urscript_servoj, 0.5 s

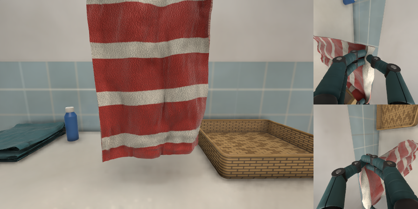R joints 124 60 -60 110 75 -97 -106, 486 -101 550, 82 0 -57, -57 -1 -82, 0, tips 0 -7 143, 12 -2 141, -12 7 144. L joints 121 61 -57 111 -105 100 74, 478 112 548, 81 1 -58, 58 0 81, 0, tips 0 8 144, 12 -6 145, -12 -7 145. Torso joints 482. Base. Head 0 10. Camera 202 0 295, 98 0 -17, 0 -100 0
servoj([2.1597, 1.0494, -1.0556, 1.9127, 1.3088, -1.6950, -1.8432]) # right
rq_move(255) # right
set_thumb([0.000, -0.007, 0.143]) # right
set_index([0.012, -0.002, 0.141]) # right
set_middle([-0.012, 0.007, 0.144]) # right
servoj([2.1172, 1.0570, -0.9875, 1.9361, -1.8297, 1.7526, 1.2923]) # left
rq_move(255) # left
set_thumb([0.000, 0.008, 0.144]) # left
set_index([0.012, -0.006, 0.145]) # left
set_middle([-0.012, -0.007, 0.145]) # left
set_torso([0.482])
set_base([0.000, 0.000, 0.0000])
set_head([0.0005, 0.1736])

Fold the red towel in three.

rq_move(254) # right
set_thumb([0.000, 0.012, 0.132]) # right
set_index([0.012, -0.007, 0.138]) # right
set_middle([-0.012, -0.009, 0.137]) # right
servoj([2.1175, 1.0567, -0.9875, 1.9365, -1.8301, 1.7528, 1.2932]) # left
set_thumb([0.000, -0.013, 0.131]) # left
set_index([0.012, 0.009, 0.137]) # left
set_middle([-0.012, 0.009, 0.138]) # left
set_base([0.005, 0.061, 0.0020])
